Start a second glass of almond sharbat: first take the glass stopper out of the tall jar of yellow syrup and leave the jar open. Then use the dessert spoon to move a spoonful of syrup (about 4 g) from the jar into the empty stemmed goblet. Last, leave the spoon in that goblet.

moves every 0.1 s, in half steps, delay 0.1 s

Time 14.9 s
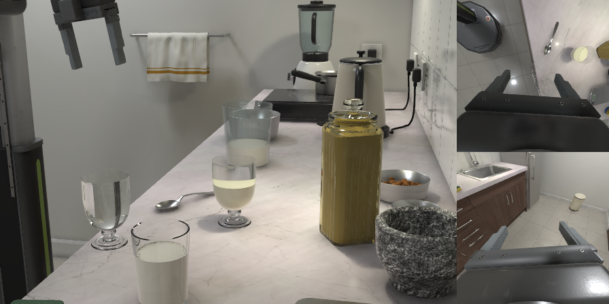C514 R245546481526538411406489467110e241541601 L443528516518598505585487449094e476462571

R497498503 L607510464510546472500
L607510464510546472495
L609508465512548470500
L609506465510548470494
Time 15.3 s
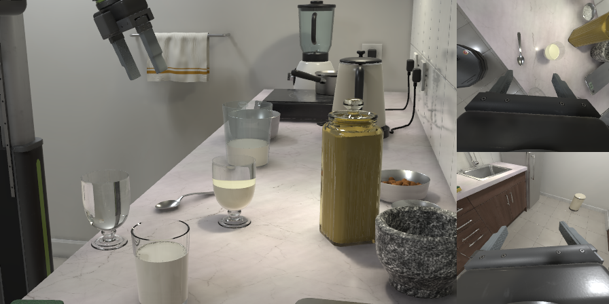C514 R245546481526538411406489467110e241541601 L467531507539592504558478422083e475471572

L609504465510548472500
L609502465510548472495
L609502465510546472500
L606502466510546472494
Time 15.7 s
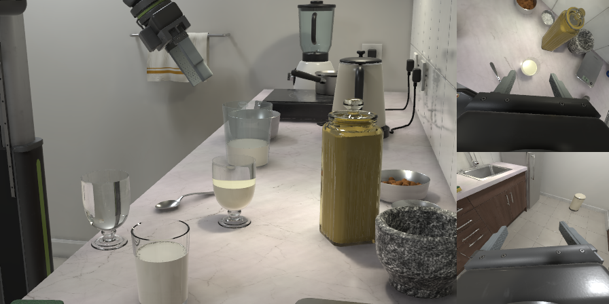C514 R245546481526538411406489467110e241541601 L491533499557582494522478405072e475475573

L606500466510546472500
L606498466510546472495
L606498468510546472500
L605496470509546473496
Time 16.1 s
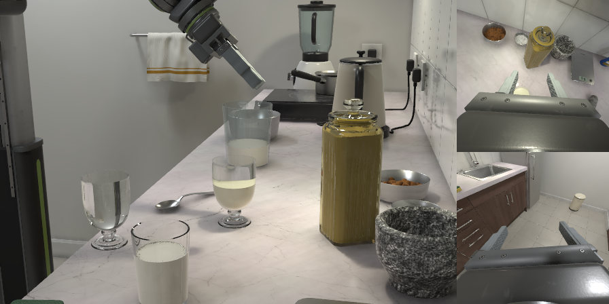C514 R245546481526538411406489467110e241541601 L515533491568571479485485402061e474478575

L596494473508542475500
L582494477507536479500
L560494484505526485500
L539494490502518488500
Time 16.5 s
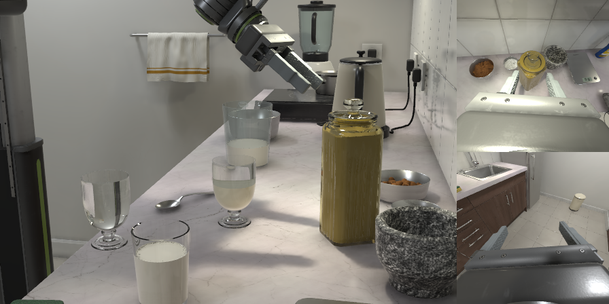C514 R245546481526538411406489467110e241541601 L535533486570562464456497410057e473482574

L521494494501512492500
hold
hold
hold
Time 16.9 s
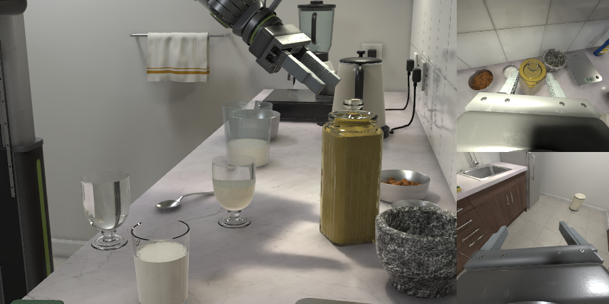C514 R245546481526538411406489467110e241541601 L540533484570559460450500413057e473483572

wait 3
L496496505
L496494505
hold
hold
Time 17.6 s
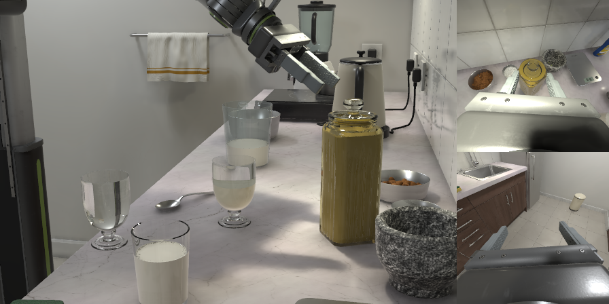C514 R245546481526538411406489467110e241541601 L539533484570559460450500413057e473483573

hold
L509502497500500500497
L522508491500500500493
L532514481
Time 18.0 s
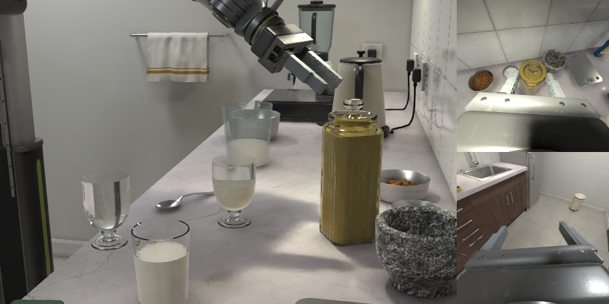C514 R245546481526538411406489467110e241541601 L541533484570559460450500413057e473484572

L537518479498500499491
L534520480
L528520486
L515516494
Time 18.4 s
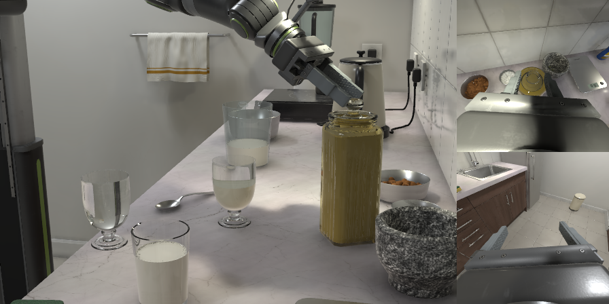C514 R245546481526538411406489467110e241541601 L549538479570559459450499413048e467491560

L504512499
L501504504
hold
hold
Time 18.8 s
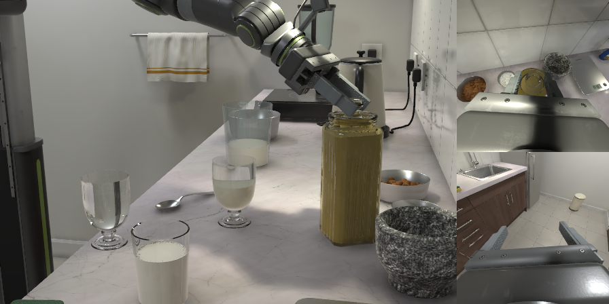C514 R245546481526538411406489467110e241541601 L551541478570559459450500413048e463492552

L497498503500500500460
L495498503500500500460
L495496503500500500460
hold
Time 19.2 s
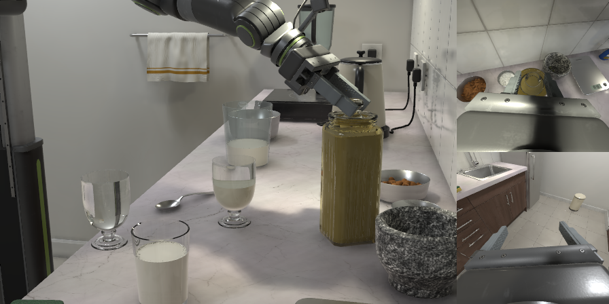C514 R245546481526538411406489467110e241541601 L551541478570559459450500413041e463492552

L498496506500500500466
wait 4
L496492505503500499500
L496488505508498496500
L497486503510500495500
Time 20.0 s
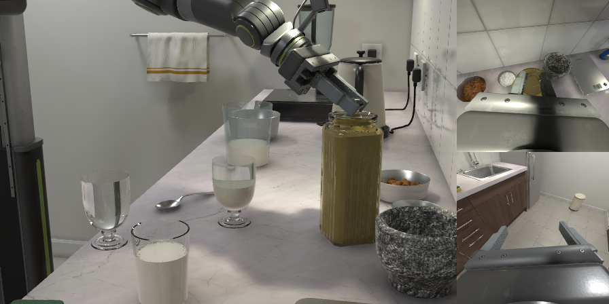C514 R245546481526538411406489467110e241541601 L551541478570559459450500413030e463492552

L496484505511500493500
L494490504509500492500
L495496503508500494500
hold
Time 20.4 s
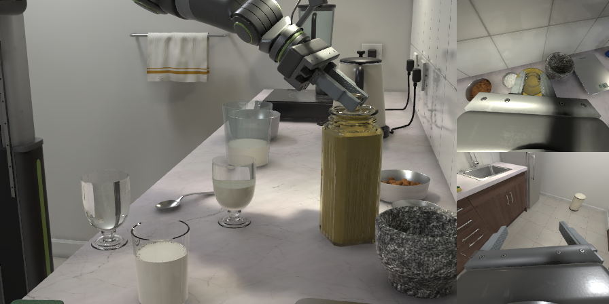C514 R245546481526538411406489467110e241541601 L551539478573558464450508414030e463491551

L497498503
hold
hold
hold
hold
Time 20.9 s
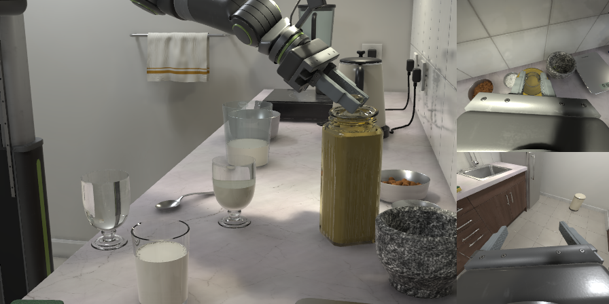C514 R245546481526538411406489467110e241541601 L551540477573559465450510414030e462492550

L496494505
L496494507
hold
hold
hold
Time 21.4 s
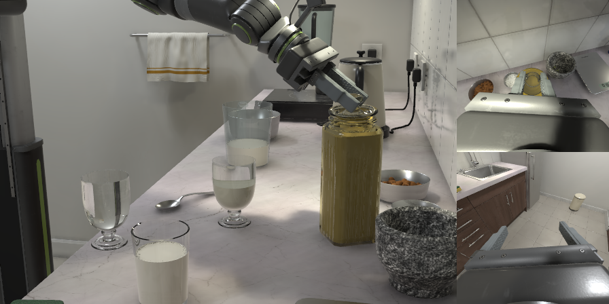C514 R245546481526538411406489467110e241541601 L551539478573559465450510414030e463492551

L496482505495500503500
L495468509490500505500
L487460525487500506500
L478462546487498506500
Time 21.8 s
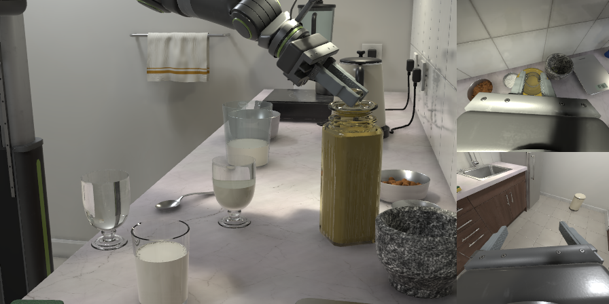C514 R245546480526538411406489467110e241541601 L551536478572559463450506413030e465490554

L465474566
L456490580497498501500
L451510585
L451524585
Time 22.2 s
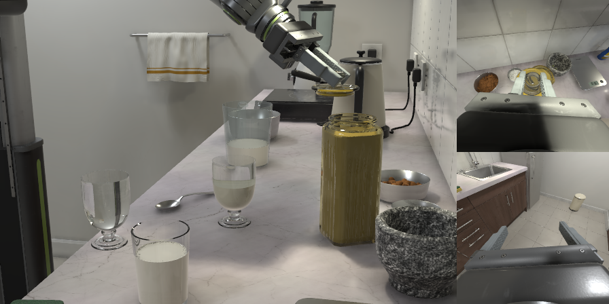C514 R245546481526538411406489467110e241541601 L544532491571558460451500413030e475479576

L456544576501498503500
L463564566501496503500
L472578554
L478584546
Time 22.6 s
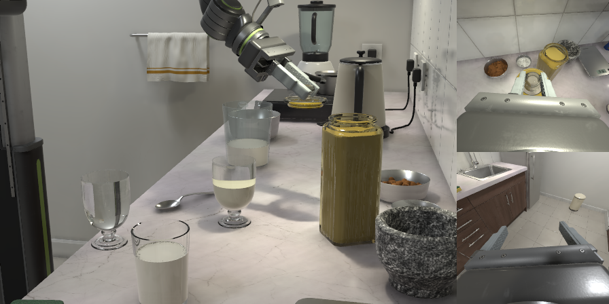C514 R245546481526538411406489467110e241541600 L534541506571559462453500412030e477471588

L477586543498498499500
L478584541
L476584540
L477586539500498500500
